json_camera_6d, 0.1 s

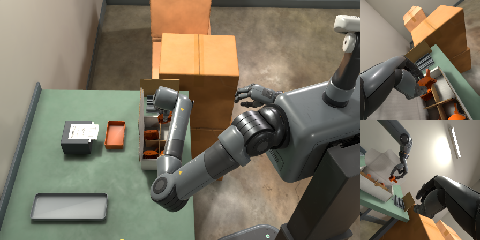R 240 -73 1543, -60 20 77, -71 -57 -41, 14, tips 17 31 124, 25 62 124, 6 62 124, -13 40 67. L -62 -21 1550, -7 67 74, 14 74 -66, 19, tips 18 -27 124, 25 -62 125, 6 -62 125, -14 -43 56. Base. Camera 1332, 3 -64 -77
{"right": {"position": [0.240, -0.073, 1.543], "rotation": [-0.362, 0.796, -0.484, -0.710, -0.572, -0.410], "gripper": 0.014, "thumb": [0.017, 0.031, 0.124], "index": [0.025, 0.062, 0.124], "middle": [0.006, 0.062, 0.124], "ring": [-0.013, 0.040, 0.067]}, "left": {"position": [-0.062, -0.021, 1.550], "rotation": [0.988, -0.057, 0.143, 0.139, 0.737, -0.662], "gripper": 0.019, "thumb": [0.018, -0.027, 0.124], "index": [0.025, -0.062, 0.125], "middle": [0.006, -0.062, 0.125], "ring": [-0.014, -0.043, 0.056]}, "base": [0.000, 0.000, 0.000]}

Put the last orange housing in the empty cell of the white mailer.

{"right": {"position": [0.239, -0.073, 1.543], "rotation": [-0.362, 0.796, -0.485, -0.710, -0.572, -0.410], "gripper": 0.014, "thumb": [0.017, 0.031, 0.124], "index": [0.025, 0.062, 0.124], "middle": [0.006, 0.062, 0.124], "ring": [-0.013, 0.040, 0.066]}, "left": {"position": [-0.058, 0.005, 1.584], "rotation": [0.990, 0.016, 0.139, 0.078, 0.757, -0.648], "gripper": 0.004, "thumb": [0.019, -0.038, 0.122], "index": [0.024, -0.055, 0.123], "middle": [0.006, -0.058, 0.123], "ring": [-0.013, -0.043, 0.056]}, "base": [0.000, 0.000, 0.000]}
